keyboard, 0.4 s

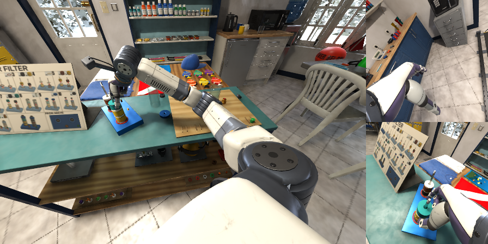R -298 309 443, -29 93 -22, -58 1 82, 38, tips 15 11 124, 15 83 126, 6 44 70, -10 40 62, -22 40 55. L -569 242 -544, 0 100 0, 64 0 77, 96, tips 15 12 123, 21 -106 124, 4 -106 125, -13 -107 122, -28 -104 102. Base. Head -43 44. Camera 447, 0 69 72, 100 0 0

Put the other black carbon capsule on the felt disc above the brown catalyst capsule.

R> d25 r20 w2 e2 x1 middle 0 -1 1 ring 0 -1 2 little 0 1 3
